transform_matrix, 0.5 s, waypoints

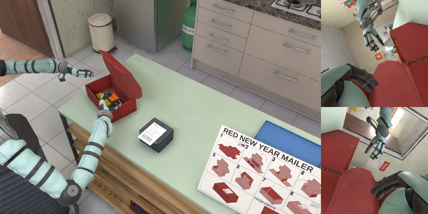R 554 -136 145, 92 28 -27, -17 91 37, 53, tips 12 6 105, 18 72 106, 3 72 106. L 555 117 146, 93 -27 -26, 17 92 -36, 54, tips 12 -6 104, 18 -73 106, 4 -71 106. Base. Camera 129 -1053 1102, 43 56 -71, 80 -60 1
right matrix: -0.346 -0.174 0.922 0.554 0.291 0.915 0.281 -0.136 -0.892 0.365 -0.266 0.145; gripper: 0.053; thumb: 0.012 0.006 0.105; index: 0.018 0.072 0.106; middle: 0.003 0.072 0.106
left matrix: -0.341 0.166 0.925 0.555 -0.292 0.917 -0.272 0.117 -0.894 -0.363 -0.264 0.146; gripper: 0.054; thumb: 0.012 -0.006 0.104; index: 0.018 -0.073 0.106; middle: 0.004 -0.071 0.106
base: 0.000 0.000 0.000

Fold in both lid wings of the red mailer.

right matrix: -0.555 -0.406 0.726 0.606 -0.229 0.913 0.337 -0.152 -0.800 0.021 -0.600 0.188; gripper: 0.055; thumb: 0.012 0.005 0.105; index: 0.018 0.073 0.105; middle: 0.004 0.072 0.106
left matrix: -0.561 0.395 0.727 0.606 0.220 0.918 -0.329 0.133 -0.798 -0.024 -0.602 0.189; gripper: 0.055; thumb: 0.013 -0.005 0.104; index: 0.018 -0.074 0.105; middle: 0.004 -0.073 0.105
